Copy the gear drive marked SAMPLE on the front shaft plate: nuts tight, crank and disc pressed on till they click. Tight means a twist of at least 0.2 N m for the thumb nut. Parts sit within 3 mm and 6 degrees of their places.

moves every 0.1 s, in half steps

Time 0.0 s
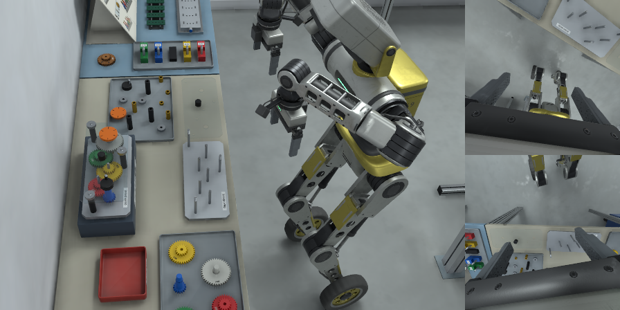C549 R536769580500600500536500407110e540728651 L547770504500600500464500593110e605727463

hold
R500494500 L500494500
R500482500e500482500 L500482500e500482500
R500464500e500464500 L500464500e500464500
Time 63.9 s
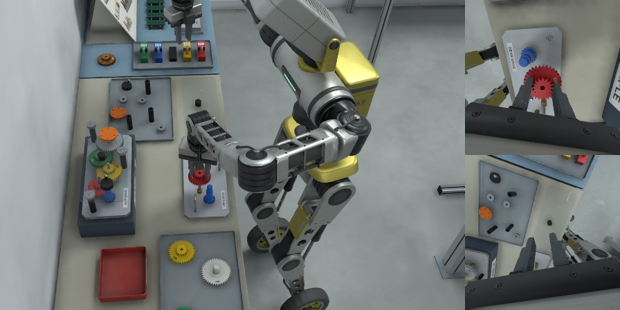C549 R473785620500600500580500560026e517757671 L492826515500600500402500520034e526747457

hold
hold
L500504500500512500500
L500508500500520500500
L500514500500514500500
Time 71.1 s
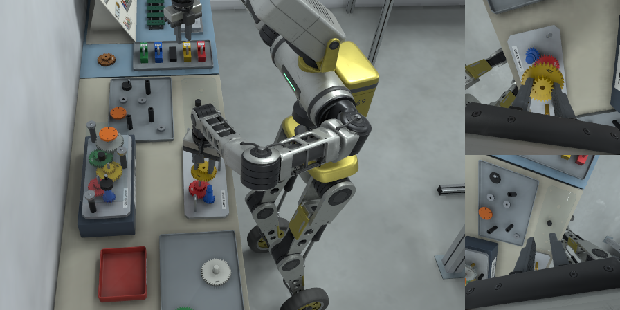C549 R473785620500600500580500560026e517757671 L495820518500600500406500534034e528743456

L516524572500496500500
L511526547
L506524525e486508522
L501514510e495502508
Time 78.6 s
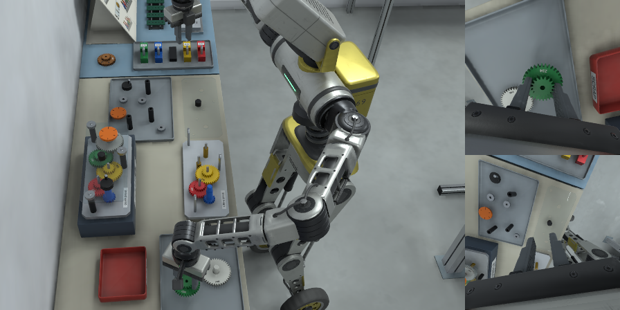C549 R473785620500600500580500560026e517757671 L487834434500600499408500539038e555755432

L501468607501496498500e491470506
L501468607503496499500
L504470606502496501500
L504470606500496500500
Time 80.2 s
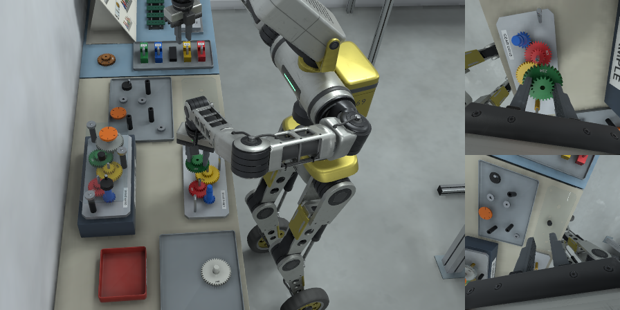C549 R473785620500600500580500560026e517757671 L490821524500600499404500529038e522744464

L502514584502498501500
L501518558502498501500
L500520531
L501514510
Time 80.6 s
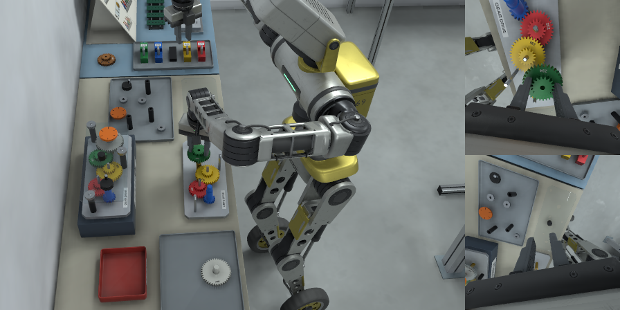C549 R473785620500600500580500560026e517757671 L490825537500600500404500527038e517746475

hold
hold
hold
L498506499500506500500
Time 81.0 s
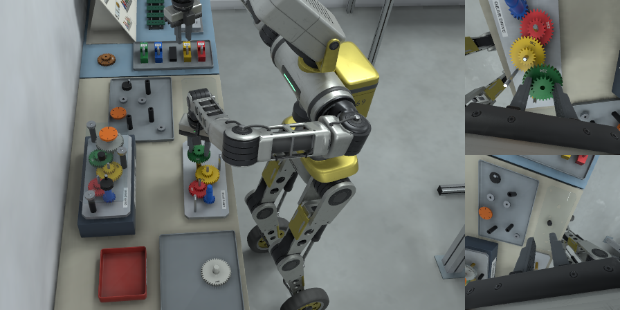C549 R473785620500600500580500560026e517757671 L490826537500600500404500527038e517747475

L500512500500512500500
L500516500
L500518500
L500522500
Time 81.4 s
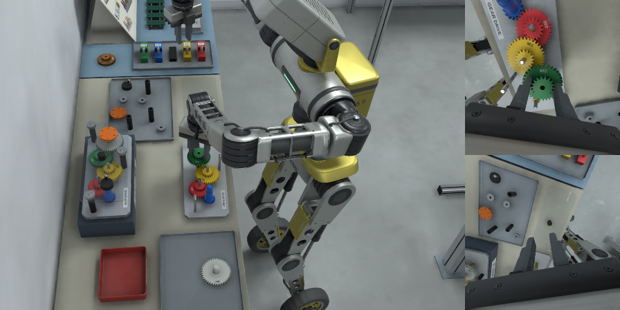C549 R473785620500600500580500560026e517757671 L490830537500600500405500532038e517749475

L500524500
L500522500
L500518500
L500514500
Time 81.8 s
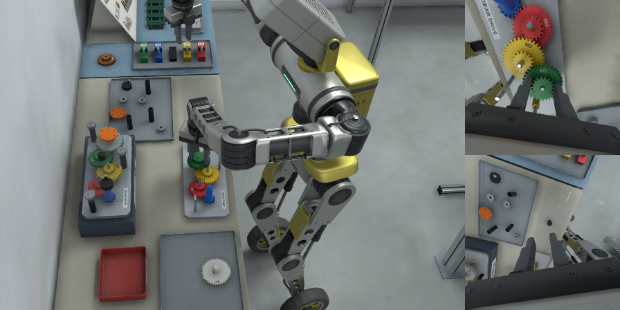C549 R473785620500600500580500560026e517757671 L490834537500600500405500532038e516751476

L500512500
hold
L500502500
hold
hold
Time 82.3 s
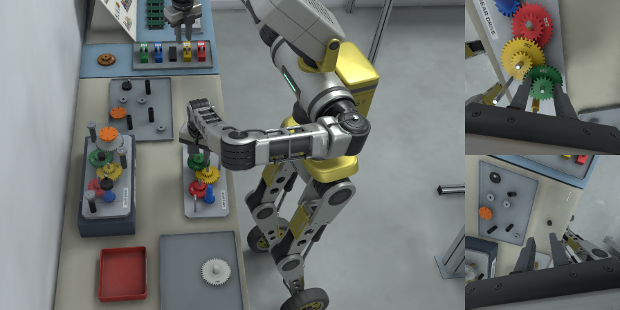C549 R473785620500600500580500560026e517757671 L490835537500600500405500532038e516752476

L500500500500500500512
hold
hold
hold
L501492498
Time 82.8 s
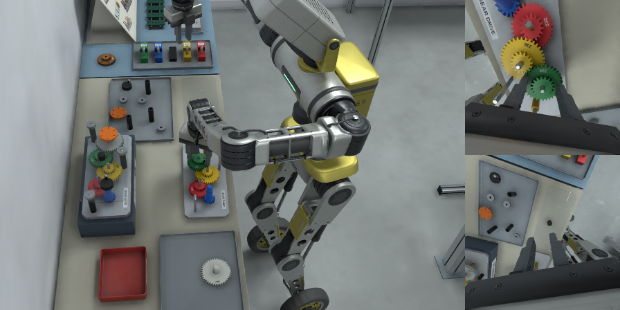C549 R473785620500600500580500560026e517757671 L490835537500600500405500532050e516752476

L501474498
L504462479
L509462449
L513468419
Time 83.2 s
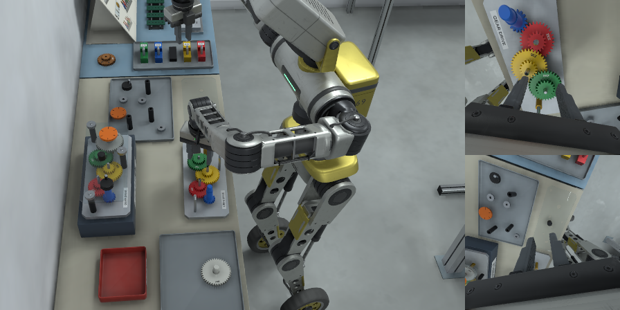C549 R473785620500600499580500560026e517757671 L491829532499600500405499532050e519748470

L518476400501498498500
L522484393
L521488392498498499500e562480421
L521490392498498499500
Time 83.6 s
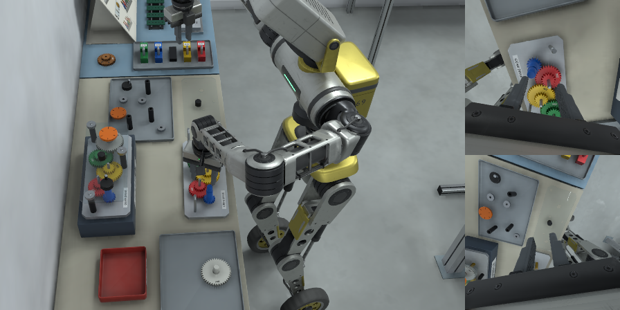C549 R473785620500600499580500560026e517757671 L495824507500600500405499531050e530744452

L520494390
L520504390498498499500
L519514391
L519524394500498500500
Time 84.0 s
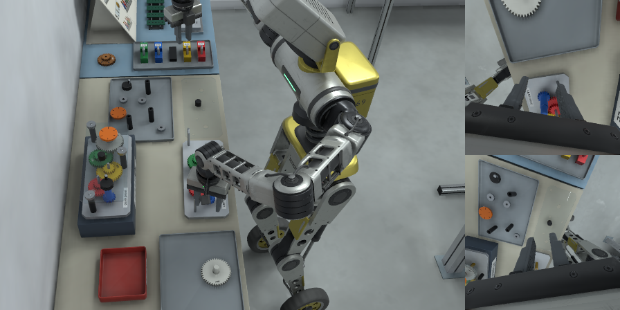C549 R473785620500600499580500560026e517757671 L500826484500600500405500530050e546745438

L521530395500496500500e570516457
L519532394e565516465
L519534394e560516472
L518534400498498499500e554514478
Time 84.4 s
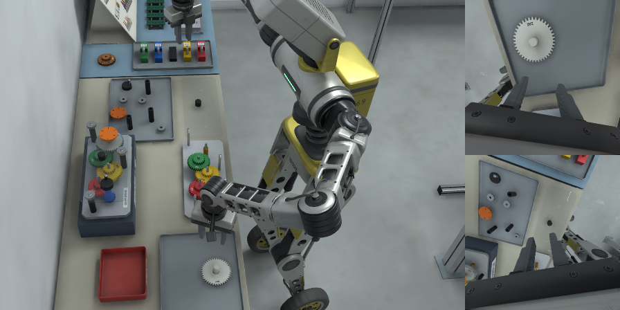C549 R474785620500600500580500560026e517757671 L504833461500600500404500528050e560748430

L517528409
L514522429
L510516450500498500500
L505510470
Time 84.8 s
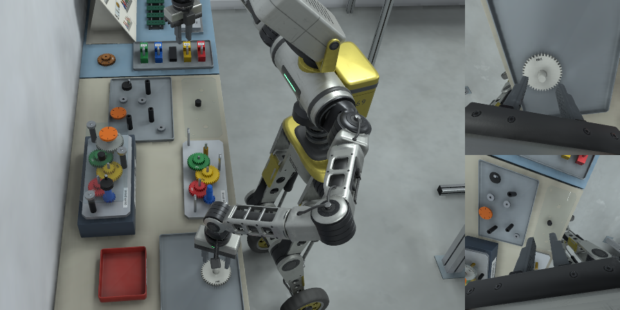C549 R474785620500600500580500560026e517757671 L506837448500600500404500527050e568751427

L501504487
hold
hold
L501516503500500500483
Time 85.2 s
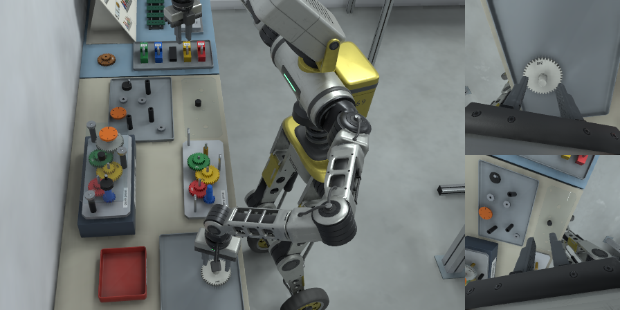C549 R473785620500600500580500560026e517757671 L506838447500600500404500527050e569752427

L500532504
L499536502
L500528500
L500516500
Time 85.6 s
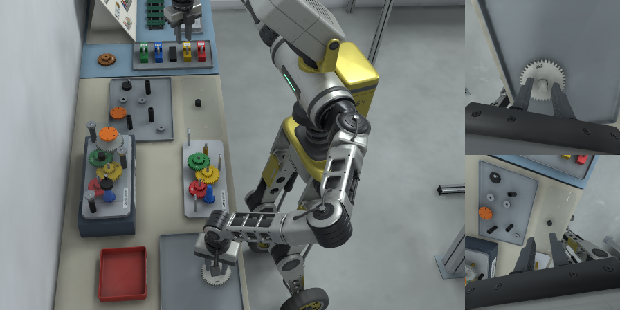C549 R473785620500600500580500560026e517757671 L506844447500600500404500527033e566754427

hold
hold
hold
L500500500500500500467
hold
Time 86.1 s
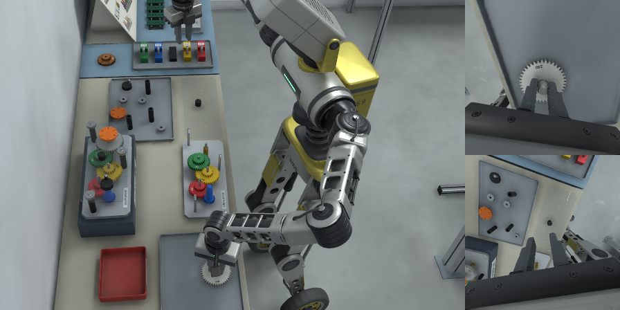C549 R473785620500600500580500560026e517757671 L506845447500600500404500527015e566755427

hold
hold
L500492504
L498478511
L496462526
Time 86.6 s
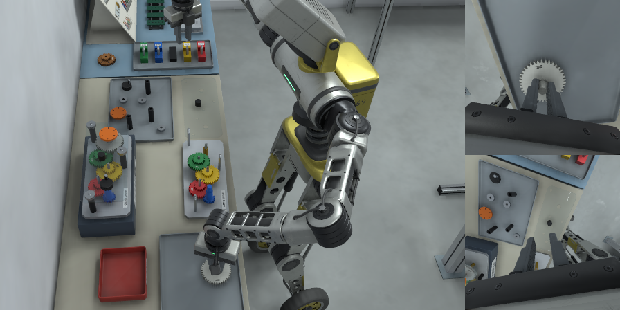C549 R473785620500600500580500560026e517757671 L506843448500600500404500527015e567754427

L495452546
L492448568e477470509
L490450583
L490452591
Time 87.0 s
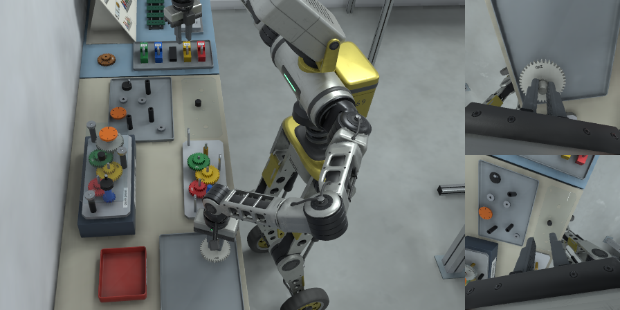C549 R473785620500600500580500560026e517757671 L505832461500600500404500527015e563749429

L490452595500500500500
L490454595
L489460597
L488466599e436474542
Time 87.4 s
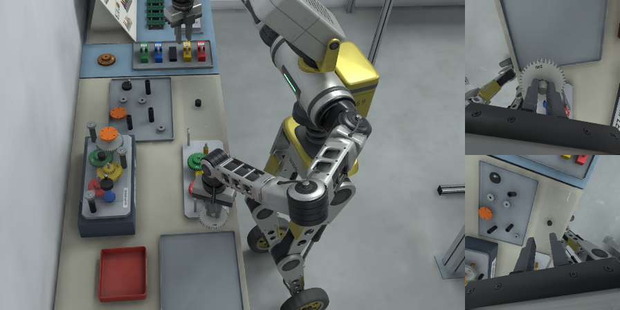C549 R473785620500600500580500560026e517757671 L503824479500600500404500527015e552744435

L488472601e435472547
L487478603
L489486604
L489494604
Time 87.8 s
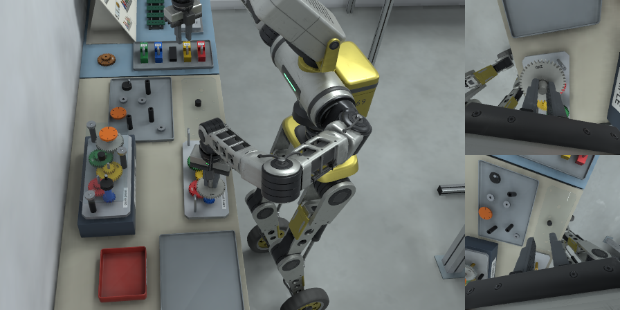C549 R473785620500600500580500560026e517757671 L500818503500600499404500527015e537740446

L489498604
L488498606
L486498605e445498584
L489502604e451502585
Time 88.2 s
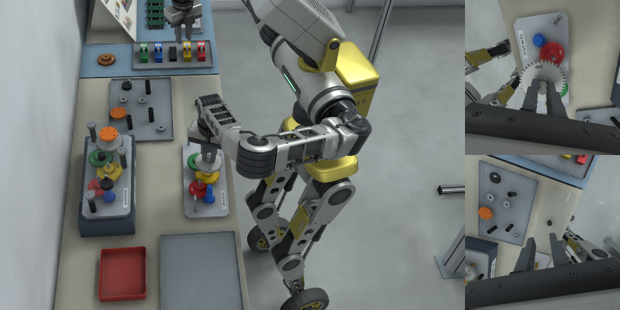C549 R473785620500600500580500560026e517757671 L498818526500600499404501527015e524740463

L489504604e457508587
L489510597e465512582
L488520582
L493526560
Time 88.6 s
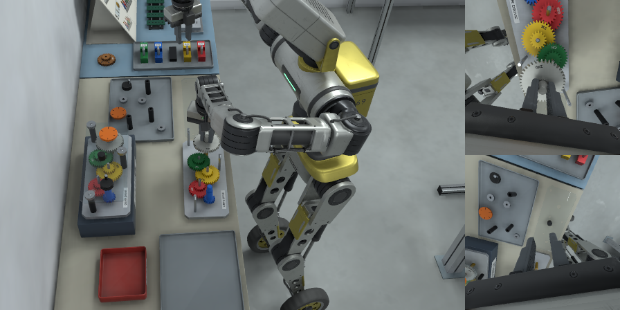C549 R473785620500600500580500560026e517757671 L496820546500600499404500527015e516742481

L496530533
L499522513
L501512503
L500502500
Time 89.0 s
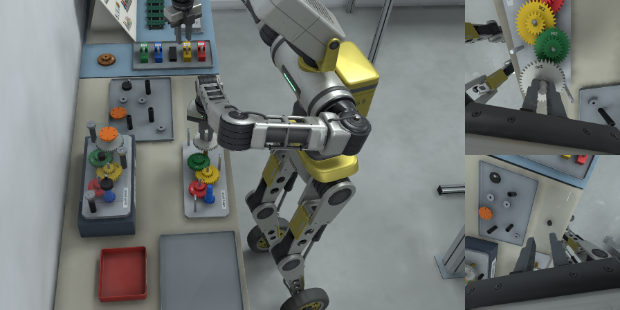C549 R473785620500600500580500560026e517757671 L495825551500600500404500527015e514746486

hold
hold
L498506499500494500500
L498512499500490500500
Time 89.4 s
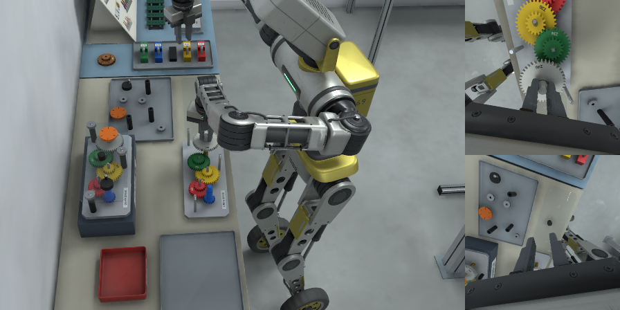C549 R473785620500600500580500560026e517757671 L495826551500600500403500524015e514746486

L500516500
L500516500
L500518500
L500516500
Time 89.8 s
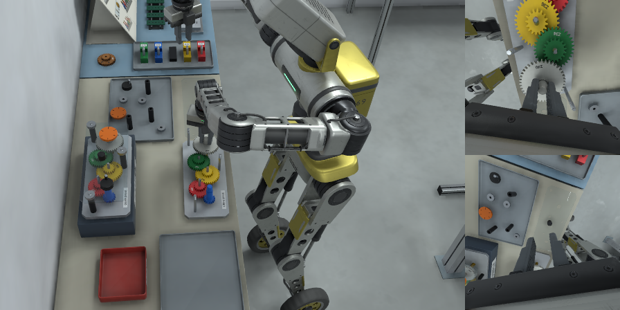C549 R473785620500600500580500560026e517757671 L495829551500600500403500523015e514748486

L500514500
L500512500
L500508500
hold
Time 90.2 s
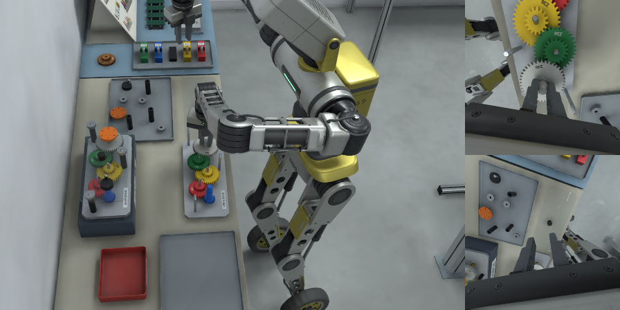C549 R473785620500600500580500560026e517757671 L495831551500600500403500523015e514749487

hold
R493512493500498500507 L500500500500498500511
R483528482500494500500 L501498498
R473548469500488500500 L504488490500496500500
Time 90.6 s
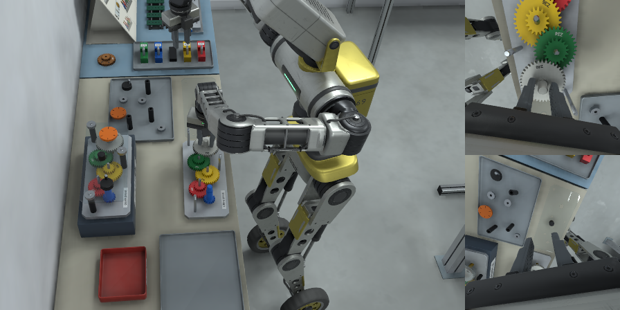C549 R471789617500600500578500562033e516756670 L495831551500600500402500522026e514749487

R465562461502484501500 L508474476500492500500
R461572454502482501500 L515462457500486500500
R457580449500482500500 L522456438500480500500
R453582447499480502500e449484465 L529456421500472500500
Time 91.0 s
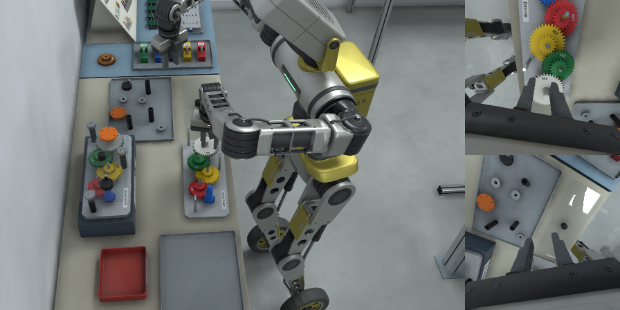C549 R462805607501600500570499572033e507753666 L499823540500600500400500510026e517743478

R453582447499480502500e442482457 L532458412500468500500
R452580449499480502500 L533458407501468498500
R455582448499480502500 L534460405499468497500e562462416
R457576452499482502500 L534462405498466499500
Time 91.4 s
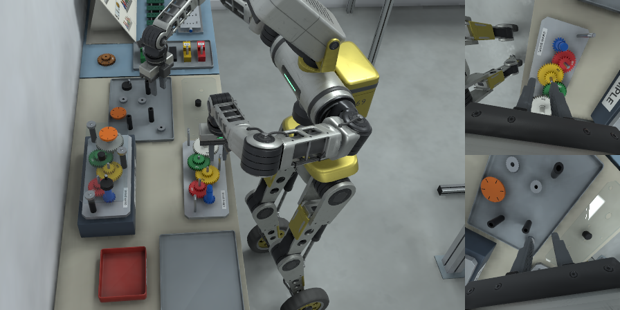C549 R454820598500600500560499580033e494751655 L505815523500600501401500489026e528735459

R463564460499484502500 L534462405498466499500
R471548470499488502500 L534460405499466497500
R481532478499492502500 L534460405498468499500
R490514489 L534462405500468500500
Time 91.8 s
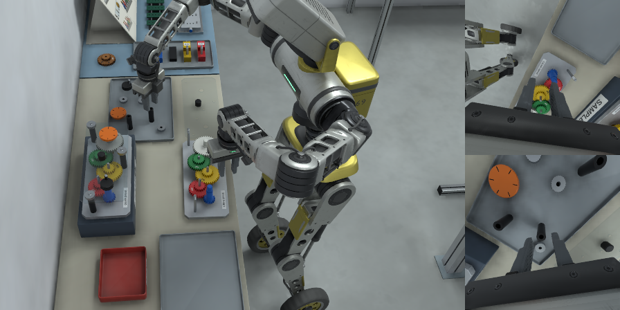C549 R447832591500600500552500586033e487753647 L513805500499600500408499462026e546731442

R498504496500498500500 L535462404500466500500e605496443
L535462404498466499500e605500453
R500500500 L534460405498468499500e606510460
L534462405499468497500e604520466
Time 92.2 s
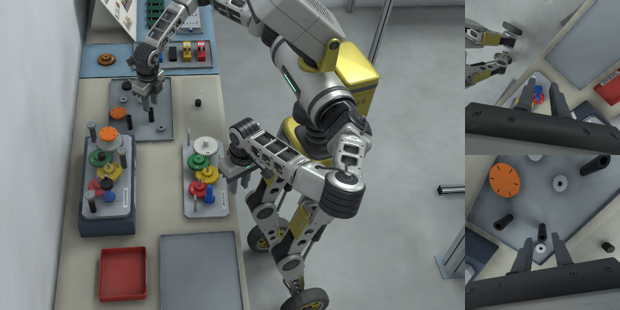C549 R447832591500600500551500586033e486754646 L520797480499600501420500440026e569732431

L534460405499466497500
L533462403498466499500
L532462404498468499500
L530464415498470499500
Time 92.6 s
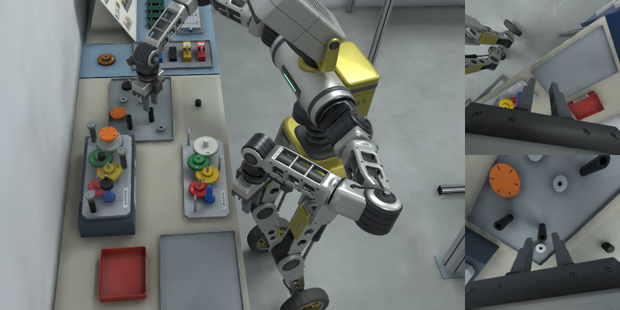C549 R447832591500600500551500586033e486754646 L527789460499600501436500423026e589739427

L525470426498474499500
L519478443498482499500
L513484461498488499500
L506490480
